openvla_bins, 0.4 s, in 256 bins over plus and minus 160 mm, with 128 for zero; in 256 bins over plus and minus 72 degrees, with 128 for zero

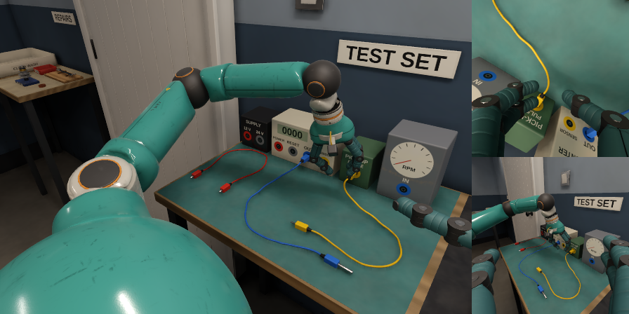R 256 41 357, -23 -42 88, 97 -18 16, 126, tips 0 -75 146, 12 74 147, -12 74 147. L 239 26 753, 33 74 59, -92 11 38, 29, tips 0 23 146, 12 -22 147, -12 -22 147. Base. Camera 514, -5 -86 -51

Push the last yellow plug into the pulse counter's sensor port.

128 128 128 128 128 128 255 128 128 128 128 128 128 128 128 128 95 148 99 111 88 97 58 128 128 128 128 128 128 128 128 128 128 128 128
